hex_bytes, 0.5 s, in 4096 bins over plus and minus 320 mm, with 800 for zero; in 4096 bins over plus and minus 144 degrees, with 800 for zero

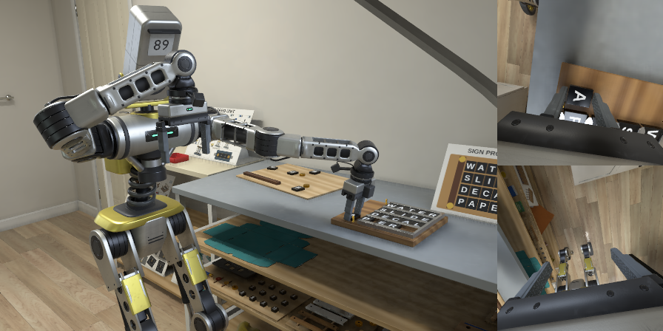R -157 212 998, 0 100 0, -70 0 -71, 110. L 309 483 1263, -14 98 14, 71 0 70, 47. Base. Camera 519, -1 24 97, 100 4 0

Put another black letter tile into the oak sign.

8008008008008008000008358057357FE80280392A800800800
